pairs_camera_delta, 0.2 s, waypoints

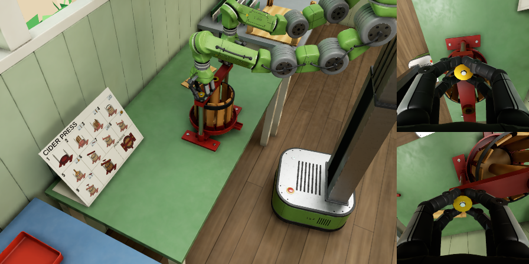R 135 -329 1586, 0 68 74, -66 55 -51, 5, tips 19 -10 146, 18 10 146, -18 11 146, -18 -9 145. L 13 -152 1421, 0 68 73, -82 -42 39, 0, tips 20 5 143, 18 -9 145, -18 -10 145, -18 12 145. Base. Camera 1228, 0 -68 -73

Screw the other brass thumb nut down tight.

R: position x=+1 y=+0 z=+0 rotation rx=-0.5 ry=+3.1 rz=+3.3 grip=-5 thumb thumb_x=-1 thumb_y=+3 thumb_z=-1 index index_x=+0 index_y=-1 index_z=+0 middle middle_x=+0 middle_y=-3 middle_z=-1 ring ring_x=+0 ring_y=-1 ring_z=+0 | L: position x=-1 y=-2 z=+0 rotation rx=+0.0 ry=+3.6 rz=+3.8 thumb thumb_x=-2 thumb_y=-7 thumb_z=-4 index index_x=+0 index_y=+19 index_z=-11 middle middle_x=+0 middle_y=+20 middle_z=-10 ring ring_x=+0 ring_y=-21 ring_z=-10 | base forward=+0 left=+0 turn_left=+0.0
